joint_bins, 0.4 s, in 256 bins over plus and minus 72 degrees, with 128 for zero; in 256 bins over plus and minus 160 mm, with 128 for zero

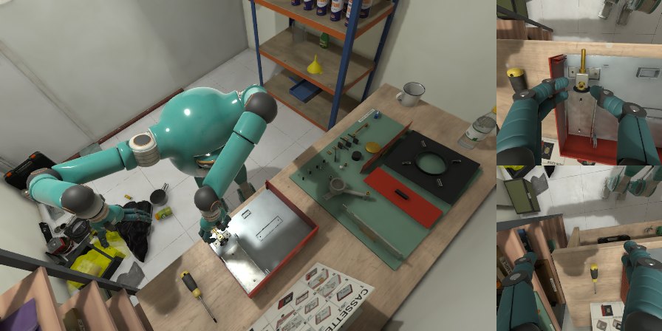R joints 117 108 -61 117 -60 110 123, 356 -368 217, 0 -1 -100, -18 98 -1, 126, tips 0 -75 146, 12 74 147, -12 74 147. L joints 155 25 -117 86 -38 56 170, 453 -113 100, 3 -13 -99, -25 96 -13, 31, tips 0 25 145, 12 -23 146, -12 -24 147. Torso joints 410. Base. Camera 819 -34 972, -54 13 -83, 42 90 -13

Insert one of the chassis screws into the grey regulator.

128 128 128 128 128 128 128 255 128 128 128 128 128 128 128 128 128 128 128 128 128 128 128 128 56 128 121 128 128 135 128 128 117 128 128 128 128 128
